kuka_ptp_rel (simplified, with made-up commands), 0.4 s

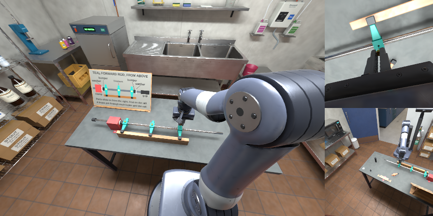R joints -17 18 105 0 57 16, 396 105 980, 0 0 -100, -2 100 0, 8. Torso joints 502. Base. Head 8 48. Camera 19 165 1525, 66 9 -74, 14 -99 0

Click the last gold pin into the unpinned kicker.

PTP_REL {A1 0.15, A2 0.23, A3 -0.08, A4 0.00, A5 -0.15, A6 -0.15}
GRIP(0.0)
